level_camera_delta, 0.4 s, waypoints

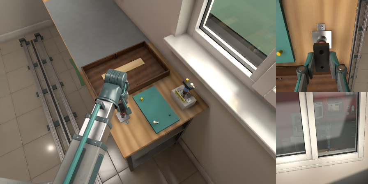R -87 765 389, 0 100 0, -87 0 -50, 27. Base. Camera 1659, -1 85 53, 100 1 0

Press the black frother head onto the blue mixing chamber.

R500501500500499500515
